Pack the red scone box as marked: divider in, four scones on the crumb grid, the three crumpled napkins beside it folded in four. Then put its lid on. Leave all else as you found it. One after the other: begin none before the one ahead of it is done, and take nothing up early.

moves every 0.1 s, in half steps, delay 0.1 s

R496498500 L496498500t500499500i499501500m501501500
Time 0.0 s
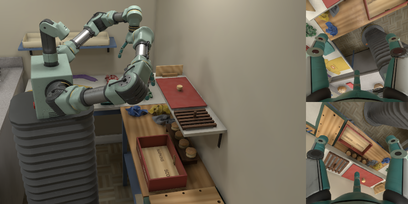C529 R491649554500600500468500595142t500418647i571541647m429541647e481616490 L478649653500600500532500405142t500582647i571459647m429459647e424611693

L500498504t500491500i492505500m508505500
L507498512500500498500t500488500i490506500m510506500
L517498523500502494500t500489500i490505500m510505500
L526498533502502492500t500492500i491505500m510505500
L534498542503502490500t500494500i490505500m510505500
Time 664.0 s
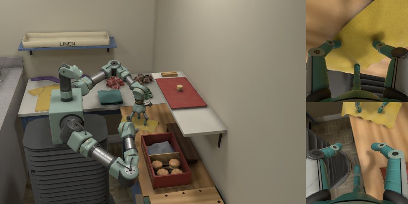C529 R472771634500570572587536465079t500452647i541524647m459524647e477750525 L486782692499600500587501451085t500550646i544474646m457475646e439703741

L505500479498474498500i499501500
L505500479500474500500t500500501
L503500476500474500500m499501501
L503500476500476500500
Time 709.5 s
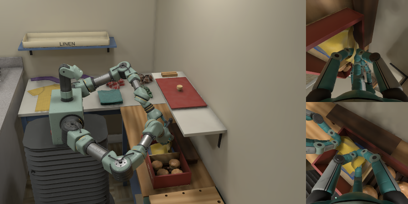C529 R530752601537572558538545419000t500496647i508502648m494509648e471725509 L526752620557576470578461549000t500505648i508492648m494497648e461688699

R492514500484504507500 L490516498524498512500
R489516502484504509500 L490518498524498512500
R487518501485504511500 L486518497522498511500
R484520500485504513500 L484520496522498513500
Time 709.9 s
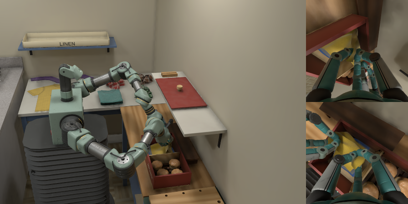C529 R529755601534580550533539414000t500496647i508502648m494509648e474723513 L525755620552584483580459544000t500505648i508492648m494497648e462685688

R484518498487504511500 L482520498520500513500
R484514496488504509500 L482516498518500510500
R486512497490502508500 L484512498514500509500
R488508497492502506500 L488508499
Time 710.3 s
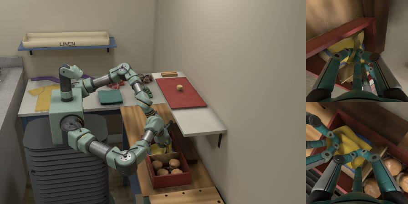C529 R526759600529586543529535411000t500496647i508502648m495508648e476722515 L522759619546589493583460539000t500505648i508492648m493497647e462684681

R492504498 L493504503505500503500
hold
hold
hold
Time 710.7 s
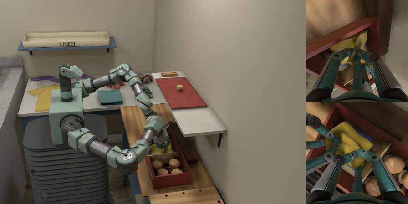C529 R525761600527587541528534410000t500496647i508501648m495508648e476721515 L521760619544590496584461538000t500505648i508491648m493497647e462684680

R498498500498500500500 L495500503502498500500
R498502500496500501500 L495502503503498503500
R496506499495502505500 L493506503505498503500
R495508497492502506500e506492510 L492510500507498504500
R493510496492502506500e506490510 L490514500509498504500
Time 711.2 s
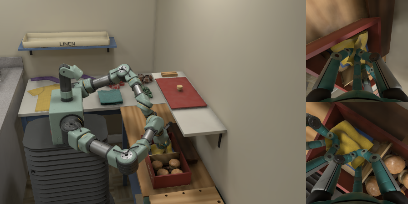C529 R525761600526588539527532409000t500496647i508501648m495508648e477721516 L521761619543590498584461538000t500505648i508491648m493497647e462684678

R493512496492502506500 L490514500509498504500
R490514498492502508500 L489514502507498506500
R490514498494502509500 L489516502507498506500
R490514498494502509500 L489516504507498506500
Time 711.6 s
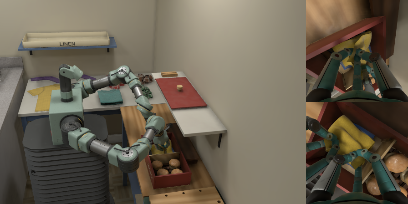C529 R523765600522591535525530408000t500496647i508501648m495508648e478720518 L519764618540592503585462537000t500505648i508491648m493497647e463686674

R489516495494504507500 L487516501505498505500m528515477
R487514495494502507500 L485514501503498505500
R487514495 L484514500503498503500
R487510495 L484512500
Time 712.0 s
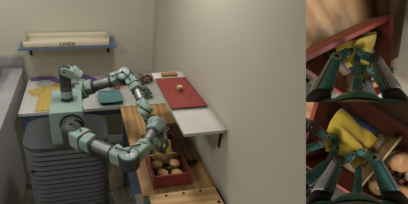C529 R521768599518593532522528407000t500496647i508501648m495508648e478720519 L518767618537593505586464537000t500505648i508491648m493497647e463687672

R487508495 L485510501
R489504495 L487506501
R491502496 L489504504
hold
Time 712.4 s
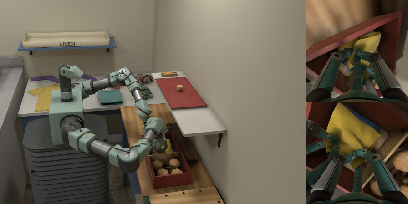C529 R520769599517593532522528407000t500496647i508501648m495508648e478721518 L516769617537593507586463536000t500505648i508491648m493497647e463687671

L495500505
R498498498
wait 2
Lt500479486i474519479m526514480
Lt500491492i485512488m514507489
Lt500505497i499504496m500498497
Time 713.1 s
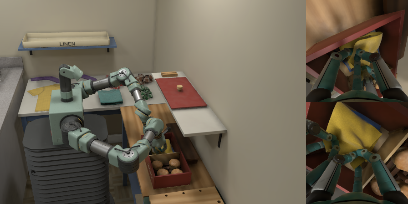C529 R519770599517593532522528407000t500496647i508501648m495508648e478721517 L515769617537593506586463536000t500505647i508492648m493498647e463687671

Lt500509499i504501498m494495499
Lt500509500i505501499m494494501
Li505500500m494494501
Lt500502501i502500501m497497501
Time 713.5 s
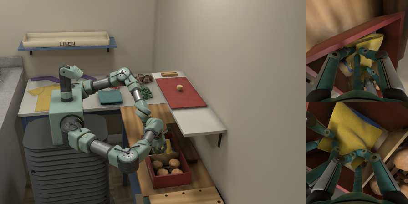C529 R519770598517593532522528406000t500496647i508502648m495509648e478721517 L515770618537593507586463536013t500515646i512493646m487493646e463687671

Lm499500500
Lt500499500m501501500
Li501500500
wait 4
L495498503497496497500
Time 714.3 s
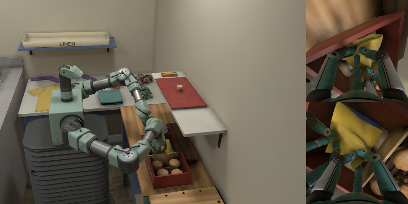C529 R519770598517593532522528407000t500496647i508502648m495509648e478721517 L515770617537593507586463537013t500514646i513493647m487493646e463687671

L493500503495490493500
L491504502492486490500e500498500
L491506502492486488500
L492506500491486488500i500499500
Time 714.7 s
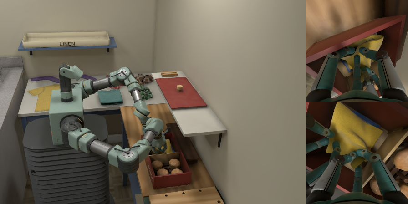C529 R519770598517593532522528407000t500496647i508502648m495509648e478721517 L514770618541591506581461544013t500514646i513493647m487493646e463686672

L492504498491486488500i499500500
L495504497492488490500
L497502495494492492500
L497500493497496495500
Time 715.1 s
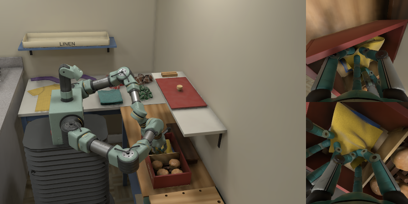C529 R519770598517593532522528407000t500496647i508502648m495509648e478721517 L514772617546589505575458551013t500514646i513493647m487493646e463686672

L498498491
L500496490
L500496490
L500496492
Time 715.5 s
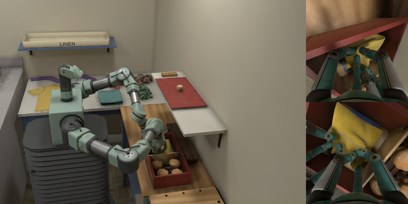C529 R519770598517593532522528407000t500496647i508502648m495509648e478721517 L514771615547588505574458552013t500514646i513493647m487493646e463687670

hold
L498496498
hold
hold
hold
